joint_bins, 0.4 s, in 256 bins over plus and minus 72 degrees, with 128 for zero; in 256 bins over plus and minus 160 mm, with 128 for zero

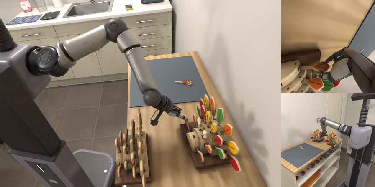R joints 126 54 -75 98 -58 54 -52, 86 -683 63, -8 -88 -46, 70 28 -65, 19, tips 13 18 104, 13 61 105, 6 37 56, -9 35 49. Torso joints 826. Base. Camera -465 -689 712, 70 24 -67, 23 -97 -11

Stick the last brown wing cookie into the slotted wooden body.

127 133 127 124 127 129 129 11 128 128 128 128 128 128 128 128 128 128 128 128 128 128 128 128
